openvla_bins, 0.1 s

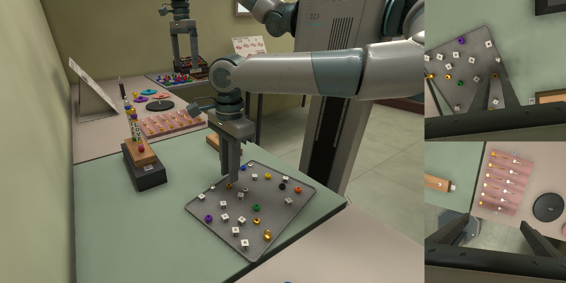R -112 -327 922, 4 88 47, -62 -35 70, 128. L 45 86 575, 4 88 48, -50 -40 77, 26. Base. Camera 400, -4 -88 -47

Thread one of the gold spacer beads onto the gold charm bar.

128 128 128 128 128 128 255 128 128 128 128 128 128 52 128 128 128
